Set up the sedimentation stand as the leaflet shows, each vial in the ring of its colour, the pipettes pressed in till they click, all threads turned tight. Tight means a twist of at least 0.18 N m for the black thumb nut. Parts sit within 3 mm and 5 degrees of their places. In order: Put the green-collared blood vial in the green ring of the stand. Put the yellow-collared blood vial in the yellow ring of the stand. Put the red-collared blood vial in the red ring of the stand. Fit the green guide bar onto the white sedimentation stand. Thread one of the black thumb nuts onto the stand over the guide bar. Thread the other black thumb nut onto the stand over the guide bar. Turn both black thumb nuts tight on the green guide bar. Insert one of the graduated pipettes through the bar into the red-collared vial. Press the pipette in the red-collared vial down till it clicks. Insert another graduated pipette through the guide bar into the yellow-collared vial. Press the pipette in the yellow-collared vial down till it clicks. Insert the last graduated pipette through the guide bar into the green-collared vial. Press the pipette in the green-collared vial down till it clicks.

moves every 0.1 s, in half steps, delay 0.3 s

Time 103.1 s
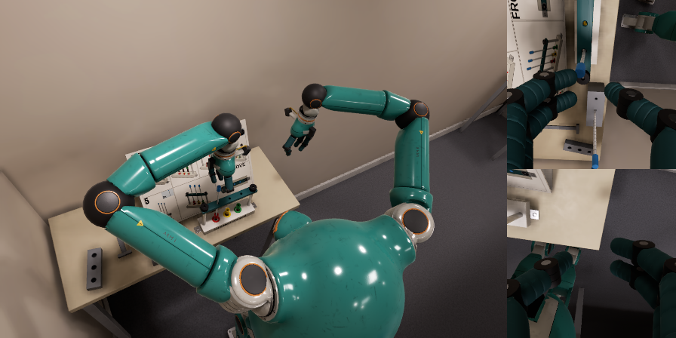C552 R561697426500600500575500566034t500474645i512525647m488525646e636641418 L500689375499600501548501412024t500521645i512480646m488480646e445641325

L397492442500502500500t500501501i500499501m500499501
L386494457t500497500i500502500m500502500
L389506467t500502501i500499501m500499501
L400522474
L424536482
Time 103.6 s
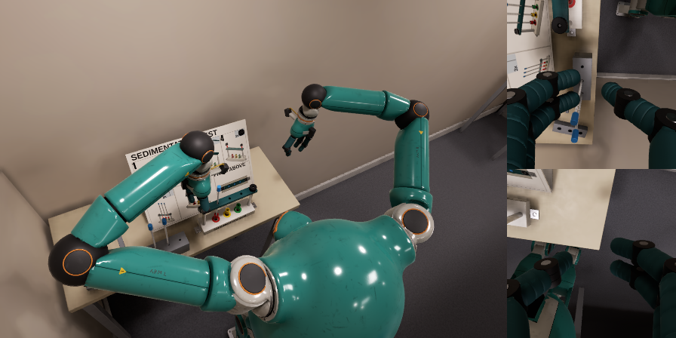C552 R561697426500600500575500566034t500474645i512525647m488525646e636641418 L480687357500600501547501412020t500518645i512482646m488481646e440644295

L459542491
L486534497
L498516500
hold
hold
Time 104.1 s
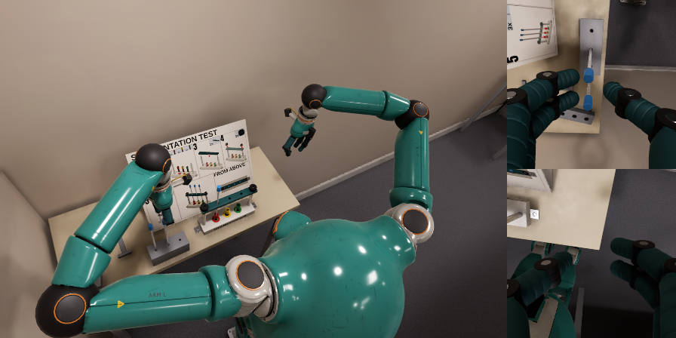C552 R561697426500600500575500566034t500474645i512525647m488525646e636641418 L463695353500600500546500411022t500520645i512481647m488481647e441646281

hold
L500510500
L500518500t500496500i500505500m500505500
L498526498t500495500
L498530498t500495500i500506500m500506500
L500528500t500495500i500506500m500506500
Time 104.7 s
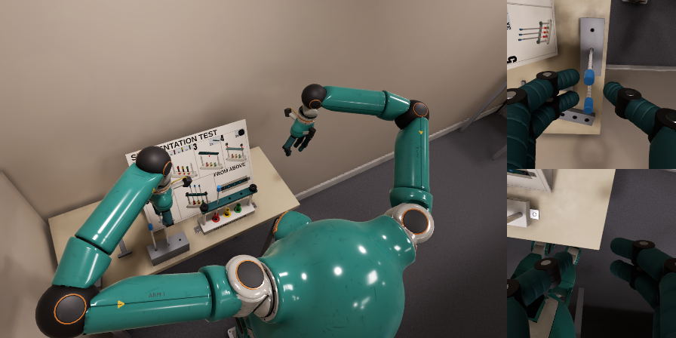C552 R561697426500600500575500566034t500474645i512525647m488525646e636641418 L463696353500600500546501411022t500520646i512481647m488481647e441646281

L500524500t500495500i500506500m500506500
Lt500495500i500506500m500506500
L500504498t500495500i500506500m500506500
Lt500499499i500501499m500502499
Lt500497498i500503498m500503498
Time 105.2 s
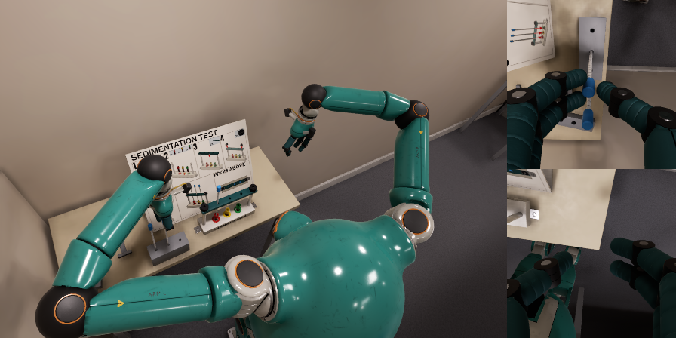C552 R561697426500600500575500566034t500474645i512525647m488525646e636641418 L463703353500600500546500411005t500512646i512490647m488489647e441647280

Lt500495497i500504497m500504497
Li500504498m500504498
L500498500t500495498
L500484500
L500466500
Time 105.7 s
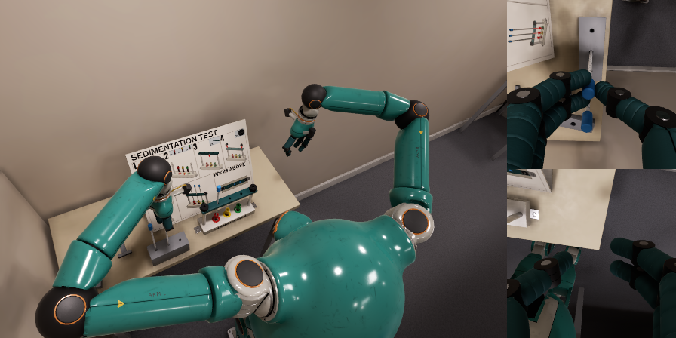C552 R561697426500600500575500566034t500474645i512525647m488525646e636641418 L463703352500600500546500411001t500510645i512492646m488492646e441647280

L502450500
L504442502
L525440506
L549444514e495488543
L574448520
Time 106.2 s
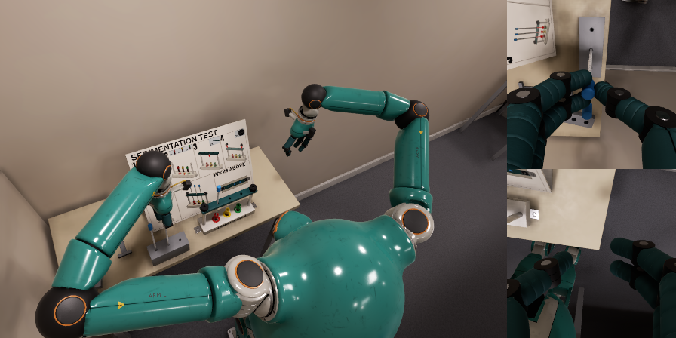C552 R561697426500600500575500566034t500474645i512525647m488525646e636641418 L463695352500600501546501411001t500510645i512492646m488492646e441646281

L592452525
L601454528
L603454532e514466605
L601452540e525460608
L596452551500498500500e537458613
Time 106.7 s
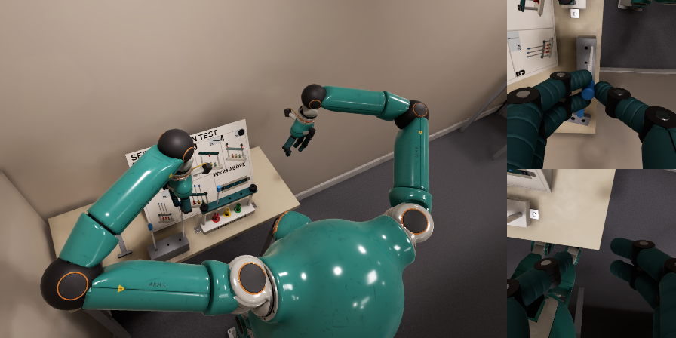C552 R561697426500600500575500566034t500474645i512525647m488525646e636641419 L481681357499600501547501412001t500510645i512492646m488492646e440641300

L575458564e543468607
L554460576e545474593
L529472584e540484573
L509490584
L501506560
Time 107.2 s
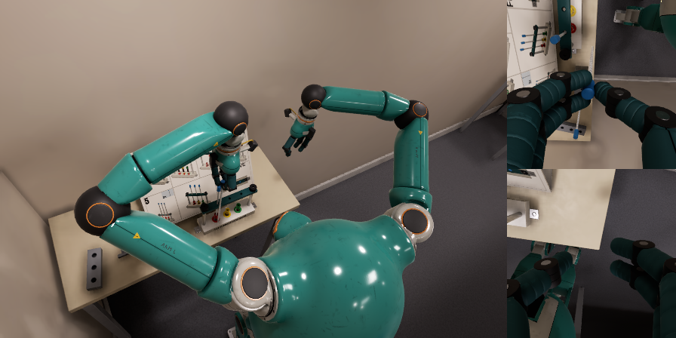C552 R561697426500600500575500566034t500474645i512525647m488525646e636641419 L505668371499600501547501412001t500510645i512492646m488492646e450632328

L498518530
L499516510
hold
hold
hold
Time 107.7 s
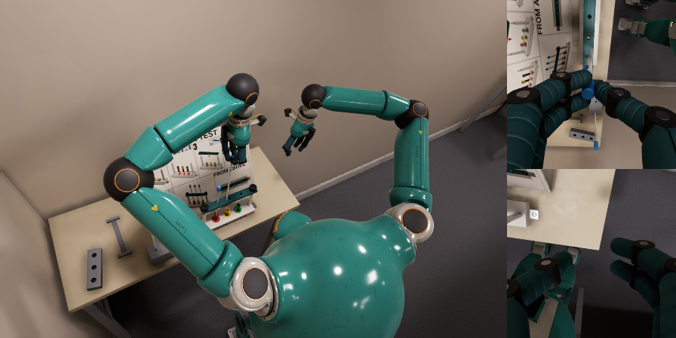C552 R561697426500600500575500566034t500474645i512525647m488525646e636641419 L507668386499600500548501412001t500510645i512492646m488492646e454633337

L508500505504500498500
L515500511506500496500
L511502509504500498500
L504504504
L500512500
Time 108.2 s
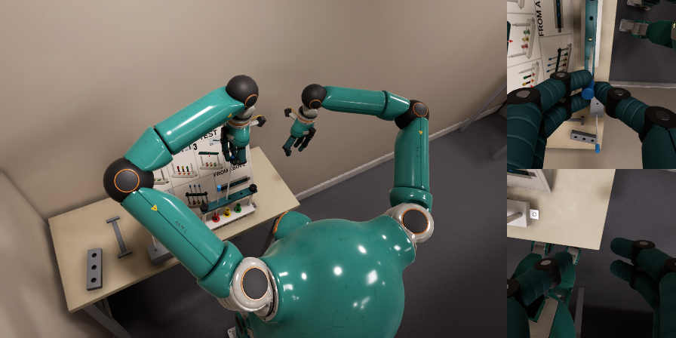C552 R561697426500600500575500566034t500474645i512525647m488525646e636641419 L508669387500600503547502412001t500510645i512492646m488492646e455633338

L500518500
L500518500
L500516500
hold
hold
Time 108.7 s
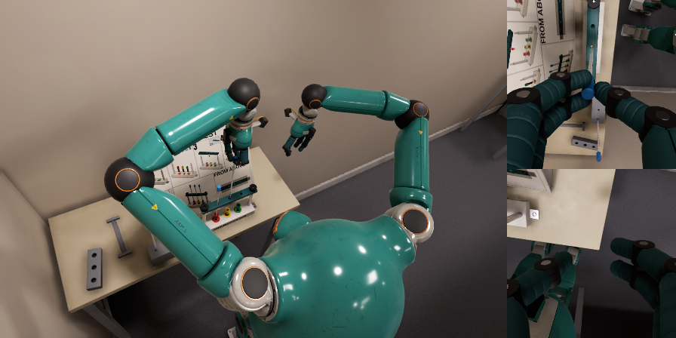C552 R561697426500600500575500566034t500474645i512525647m488525646e636641419 L509671388501600503547503412001t500510645i512492646m488492646e454634338

hold
L500518500
L500540500
L498558500e488520499
R500500500 L498566502e488522499
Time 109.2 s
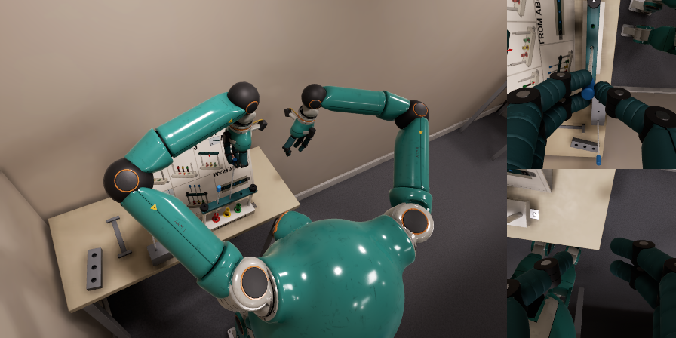C552 R561697426500600500575500566034t500474645i512525647m488525646e636641419 L509673388501600504547503412001t500510645i512492646m488492646e453635338

L500562500
L502552500
L500550500
L500552500
L500546500
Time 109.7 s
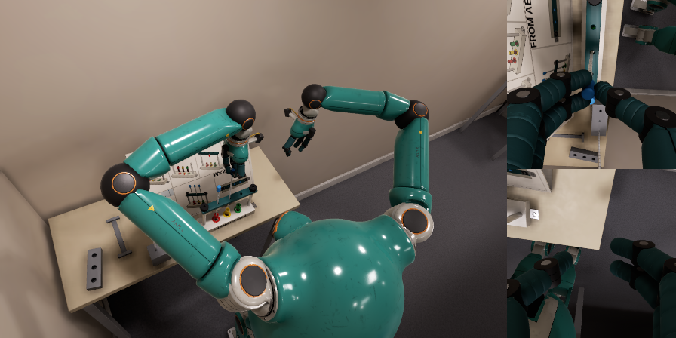C552 R561697426500600500575500566034t500474645i512525647m488525646e636641419 L509688388501600504547503412001t500510645i512492646m488492646e451641339

L500536500500498500500
L500520500
hold
L500500500
hold
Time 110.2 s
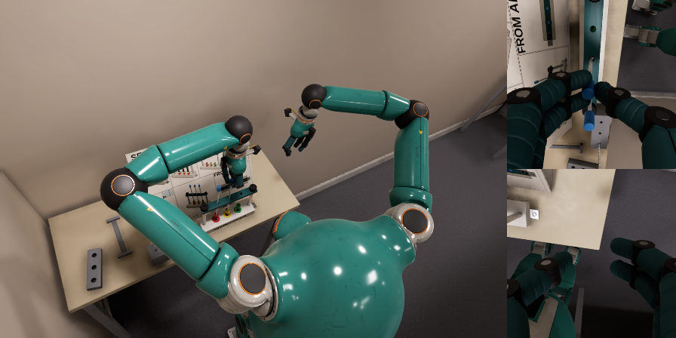C552 R561697426500600500575500566034t500474645i512525647m488525646e636641419 L509700388501600503548503412001t500510645i512492646m488492646e449646340

hold
L500498500t500502500i500497500m500496500
Lt500515501i500484501m500484501
L500498500t500523501i500479501m500479501
L500502500t500521500i500478500m500479500
L500516502
L500534502498500500500
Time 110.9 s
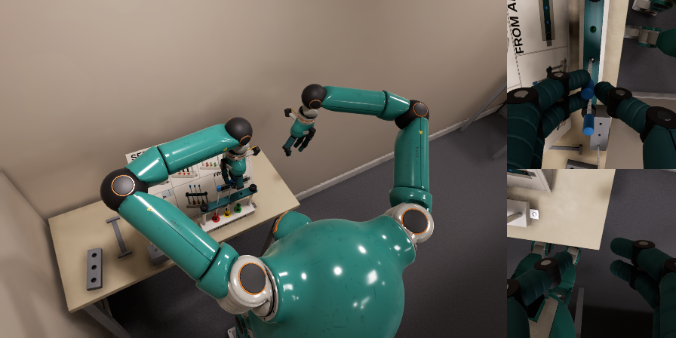C552 R561697426500600500575500566034t500474645i512525647m488525646e636641419 L509700388501600503548503412016t500517646i512485647m488484647e449646340

L500552504496500502500e501518512
L500564504496500502500i500499500e501522514
L500570502
L500572500498498500500
L500556500
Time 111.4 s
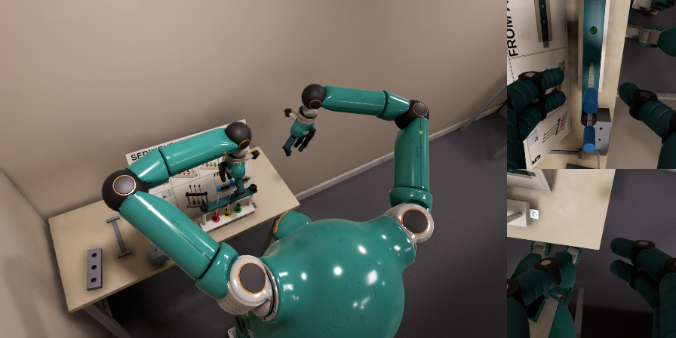C552 R561697426500600500575500566034t500474645i512525647m488525646e636641418 L509708388500600502548502412050t500534645i512467646m488467646e449650342

L500540500
L500530500
L500528500
L498536498
L496542498
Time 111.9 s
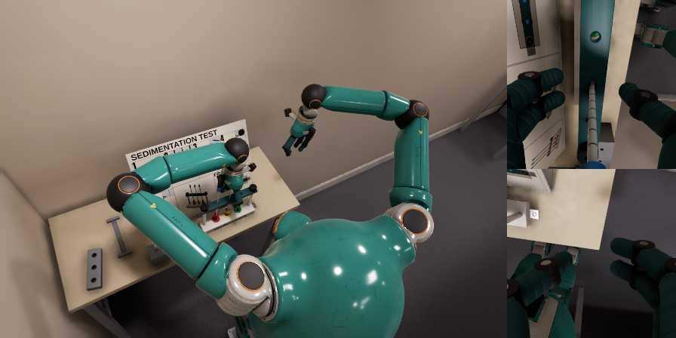C552 R561697426500600500575500566034t500474645i512525647m488525646e636641418 L509722389500600501548501413050t500534645i512467646m488467646e449656344

L496542496496500500500
R498486500502500502500 L498502502500500500500m500499500
hold
hold
L498504500
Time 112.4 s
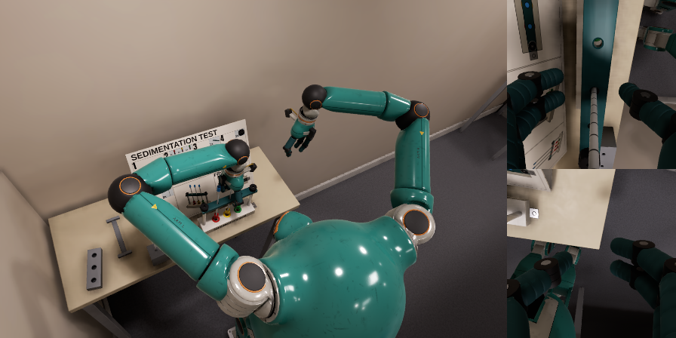C552 R562697426500600500575500566034t500474645i512525647m488525646e636641419 L510722389500600502548502412050t500534645i512467646m488467646e449657344

hold
R500508502500500498500 L500504500
L500502500
R498504502 L498500500
L498498500
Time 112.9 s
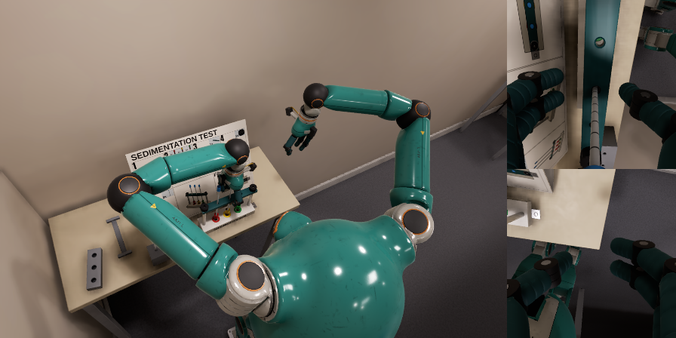C552 R562695425499600501575500566034t500474645i512525647m488525646e637641418 L510722390500600503548502412051t500534645i512467646m488467646e449657344

L500490500498500500500
L500476500496500500500
L500458500496500500500
L500446500m500501500
L500446500t500491500i500509500m500509500
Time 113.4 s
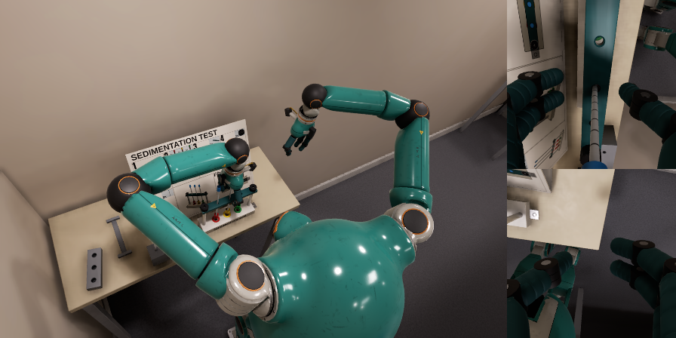C552 R561696426500600501575499566034t500474645i512525647m488525646e636641418 L510721389500600502548502412051t500534645i512467646m488467646e449656344

L500454500t500489500i500512500m500512500
L500454500t500488500i500512500m500512500
L500442500t500498500i500501500m500501500
L494442494t500495499i500504499m500504499e503468486
L481450485t500499500i500501500m500501500
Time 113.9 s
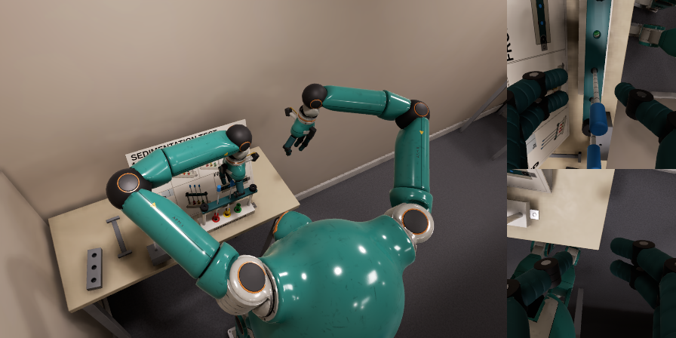C552 R561696426500600501575499566034t500474645i512525647m488525646e636641418 L510708389500600501548501413034t500526645i512475646m488475646e450650343

L457466467t500496499i500504499m500504499
L434482451t500498501i500503501m500502501
L417492438t500498500i500501500m500501500
L408498429t500496499i500503499m500503499
L406500427t500499500i500501500m500501500e468502374
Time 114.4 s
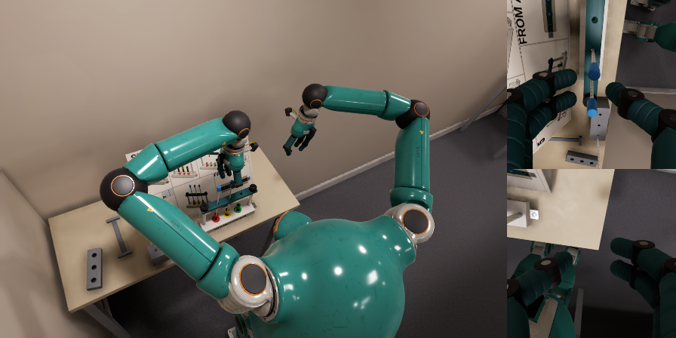C552 R561696426500600501575499566034t500474645i512525647m488525646e636641418 L503695385499600501549501413025t500521645i512480646m488479646e446645332

L406502427t500501501
L406502429t500502501i500499501
L406504429
L408502431500500500500
L412500433
